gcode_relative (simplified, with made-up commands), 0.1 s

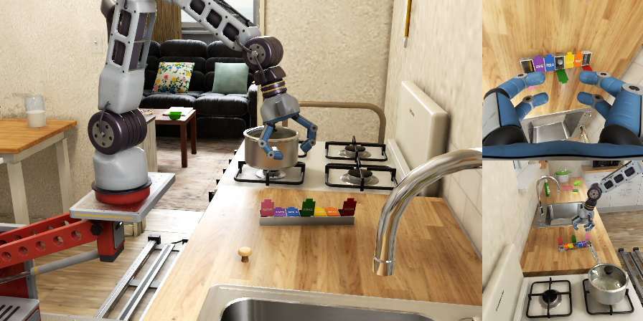R 798 -167 1070, 31 -10 -94, 94 19 29, 46, tips 18 -31 131, 18 31 131, -18 30 131, -18 -31 131. Base. Camera 855 -1312 1417, -15 94 -30, 99 16 0

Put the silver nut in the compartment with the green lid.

M2
